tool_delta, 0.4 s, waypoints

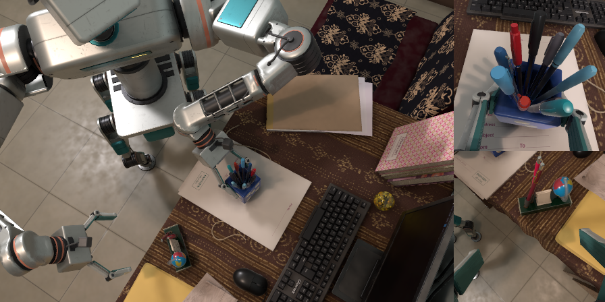R -374 1053 170, 55 81 21, 36 0 -93, 144. L -41 1115 355, 53 71 -47, -67 0 -74, 77. Camera 1169, -7 92 38, 100 8 0

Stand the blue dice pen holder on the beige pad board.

R500500499500499500500 L499500500500500500533
